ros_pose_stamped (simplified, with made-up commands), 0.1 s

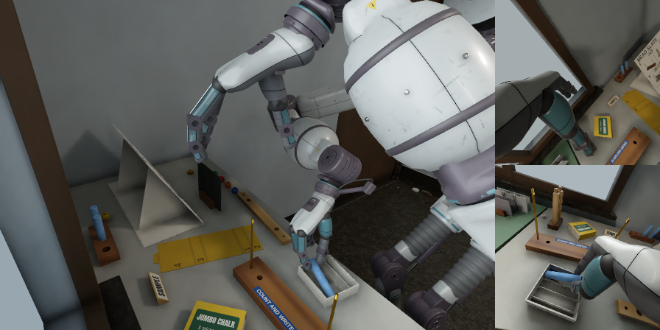R 574 123 836, -7 27 -96, 98 22 -1, 6, tips 22 39 153, 24 74 155, 9 56 78. L 771 205 1210, 0 0 -100, -100 0 0, 119, tips 22 14 152, 30 -130 154, 6 -130 154. Base. Camera 874 630 1400, -21 -86 -46, -97 23 2
right_pose: {position: {x: 0.5741, y: 0.1229, z: 0.8363}, orientation: {x: -0.620, y: -0.772, z: -0.085, w: 0.111}}
right_gripper: {position: 0.0058}
right_thumb: {thumb_x: 0.0216, thumb_y: 0.0388, thumb_z: 0.1527}
right_index: {index_x: 0.0240, index_y: 0.0744, index_z: 0.1549}
right_middle: {middle_x: 0.0086, middle_y: 0.0556, middle_z: 0.0782}
left_pose: {position: {x: 0.7714, y: 0.2053, z: 1.2104}, orientation: {x: 0.707, y: -0.707, z: 0.001, w: 0.002}}
left_gripper: {position: 0.1190}
left_thumb: {thumb_x: 0.0215, thumb_y: 0.0136, thumb_z: 0.1519}
left_index: {index_x: 0.0299, index_y: -0.1296, index_z: 0.1536}
left_middle: {middle_x: 0.0058, middle_y: -0.1301, middle_z: 0.1545}
base: {forward: 0.0000, left: 0.0000, turn_left: 0.000}

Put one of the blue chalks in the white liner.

right_pose: {position: {x: 0.5740, y: 0.1248, z: 0.8413}, orientation: {x: -0.621, y: -0.772, z: -0.081, w: 0.112}}
right_gripper: {position: 0.0056}
right_thumb: {thumb_x: 0.0217, thumb_y: 0.0395, thumb_z: 0.1526}
right_index: {index_x: 0.0241, index_y: 0.0747, index_z: 0.1546}
right_middle: {middle_x: 0.0086, middle_y: 0.0556, middle_z: 0.0781}
